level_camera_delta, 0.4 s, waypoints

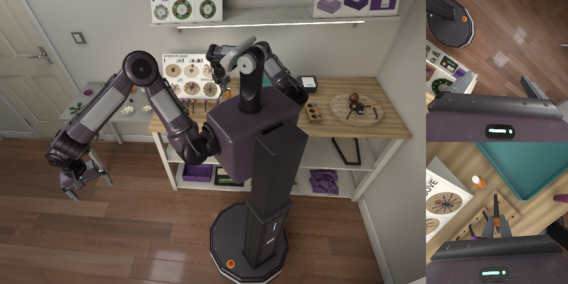R 2 875 1247, 12 99 11, 71 0 -71, 13. L -490 713 446, 0 100 0, -87 0 -50, 110. Base. Camera 1031, -5 74 67, 100 7 0

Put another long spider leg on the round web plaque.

R517500503501515499487 L500500500500500500500 B500500500
